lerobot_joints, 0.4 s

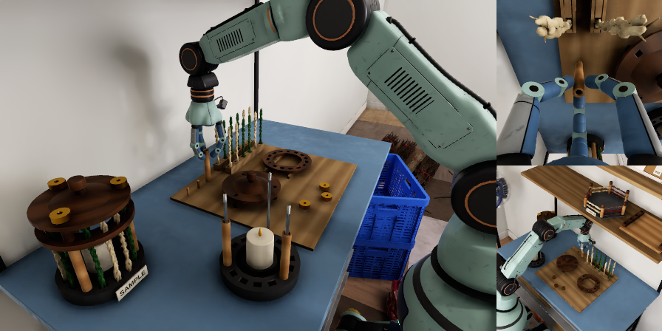R joints 4 32 68 1 68 -154, 583 -38 901, 0 1 -100, -87 50 0, 18, tips 0 -17 147, 15 9 147, -15 9 147. Torso joints 154. Base. Camera 103 558 1258, 44 -77 -47, -87 -50 0
{"j1.pos": 3.9, "j2.pos": 32.4, "j3.pos": 67.9, "j4.pos": 1.2, "j5.pos": 68.3, "j6.pos": -154.3, "grip.pos": 13, "thumb_x.pos": 0.0, "thumb_y.pos": -16.7, "thumb_z.pos": 147.0, "index_x.pos": 15.0, "index_y.pos": 8.7, "index_z.pos": 147.0, "middle_x.pos": -14.9, "middle_y.pos": 8.7, "middle_z.pos": 147.2, "t1.pos": 154.3, "forward.pos": 0.0, "left.pos": 0.0, "turn_left.pos": 0.0}

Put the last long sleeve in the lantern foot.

{"j1.pos": 3.9, "j2.pos": 32.4, "j3.pos": 67.9, "j4.pos": 1.2, "j5.pos": 68.3, "j6.pos": -154.3, "grip.pos": 0, "thumb_x.pos": 0.0, "thumb_y.pos": -4.6, "thumb_z.pos": 141.8, "index_x.pos": -0.3, "index_y.pos": -0.2, "index_z.pos": 139.4, "middle_x.pos": 1.0, "middle_y.pos": -0.5, "middle_z.pos": 139.2, "t1.pos": 154.3, "forward.pos": 0.0, "left.pos": 0.0, "turn_left.pos": 0.0}
